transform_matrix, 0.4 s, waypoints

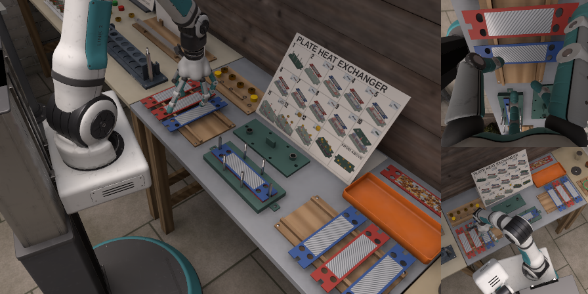R 411 225 117, -1 0 -100, 71 -70 -1, 68, tips 0 -42 147, 111 -36 131, 25 34 147, -25 33 146, -113 -36 129. Base. Camera 50 -701 886, 31 63 -71, 90 -43 2
matrix: 0.703 0.711 -0.010 0.411 0.711 -0.703 0.002 0.225 -0.006 -0.008 -1.000 0.117; gripper: 0.068; thumb: 0.000 -0.042 0.147; index: 0.111 -0.036 0.131; middle: 0.025 0.034 0.147; ring: -0.025 0.033 0.146; little: -0.113 -0.036 0.129
base: 0.000 0.000 0.000

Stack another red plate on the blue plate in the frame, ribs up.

matrix: 0.938 0.347 -0.004 0.394 0.347 -0.938 0.004 0.350 -0.002 -0.005 -1.000 0.114; index: 0.113 -0.037 0.129; ring: -0.025 0.033 0.147; little: -0.112 -0.036 0.129
